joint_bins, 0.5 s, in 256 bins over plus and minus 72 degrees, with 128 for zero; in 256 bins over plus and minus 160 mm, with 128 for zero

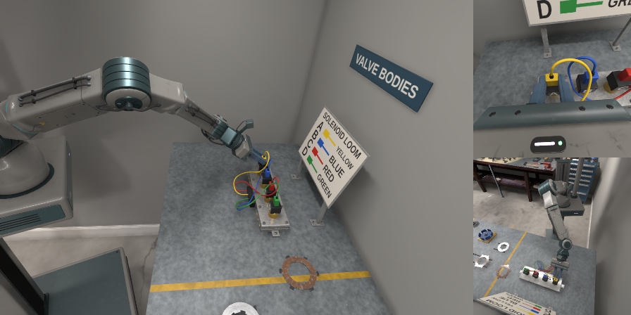R joints 31 63 39 86 50 -36 -68, 805 -132 110, 75 -29 -59, -37 -93 0, 21. Torso joints 578. Base. Camera 315 -763 684, 41 69 -59, 88 -46 8

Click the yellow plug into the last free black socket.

127 131 127 126 125 128 130 1 128 128 128 128
